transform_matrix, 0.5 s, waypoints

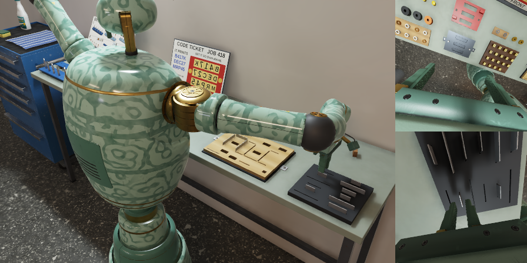R 433 -479 938, 0 0 -100, -100 -1 0, 20. L 336 460 1234, 0 0 -100, 15 -99 0, 110. Base. Camera -529 -812 1692, 61 58 -54, 67 -74 -3
right matrix: 0.011 -1.000 -0.004 0.433 -1.000 -0.011 0.001 -0.479 -0.001 0.004 -1.000 0.938; gripper: 0.020
left matrix: 0.989 0.146 0.001 0.336 0.146 -0.989 -0.002 0.460 0.001 0.002 -1.000 1.234; gripper: 0.110
base: 0.000 0.000 0.000

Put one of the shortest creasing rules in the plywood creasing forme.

right matrix: 0.018 -1.000 0.000 0.433 -1.000 -0.018 -0.001 -0.479 0.001 0.000 -1.000 0.916
base: 0.000 0.000 0.001
